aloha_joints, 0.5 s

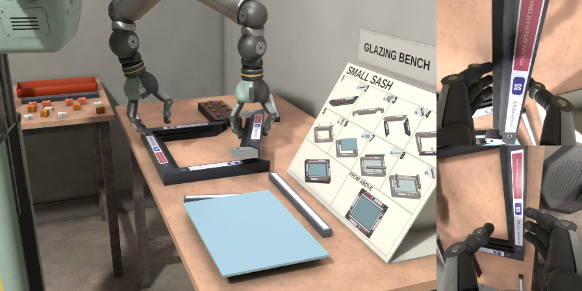R joints 95 -14 -117 122 -72 -24 33, 306 62 106, 28 6 -96, -94 -20 -29, 49, tips 0 -34 145, 23 33 147, 0 33 146, -23 33 147. L joints 82 11 -102 71 -74 -4 -41, 577 49 78, 2 -1 -100, 98 -19 2, 49, tips 0 33 144, 23 -33 147, 0 -33 146, -23 -33 146. Torso joints 805. Base. Camera 365 -1301 548, 8 93 -35, 100 -9 -1
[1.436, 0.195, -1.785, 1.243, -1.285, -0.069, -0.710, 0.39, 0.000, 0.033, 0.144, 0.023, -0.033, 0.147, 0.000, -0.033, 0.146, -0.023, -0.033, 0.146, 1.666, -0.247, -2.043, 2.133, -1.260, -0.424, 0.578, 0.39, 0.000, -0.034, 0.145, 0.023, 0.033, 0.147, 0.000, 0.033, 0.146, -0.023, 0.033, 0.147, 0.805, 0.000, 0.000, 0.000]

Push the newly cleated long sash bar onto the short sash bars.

[1.417, 0.290, -1.746, 1.135, -1.300, -0.063, -0.538, 0.27, 0.000, 0.008, 0.137, 0.023, -0.016, 0.143, 0.000, -0.018, 0.143, -0.023, -0.018, 0.143, 1.666, -0.247, -2.043, 2.138, -1.262, -0.430, 0.585, 0.39, 0.000, -0.034, 0.145, 0.023, 0.033, 0.147, 0.000, 0.033, 0.146, -0.023, 0.033, 0.147, 0.806, 0.000, 0.000, 0.000]
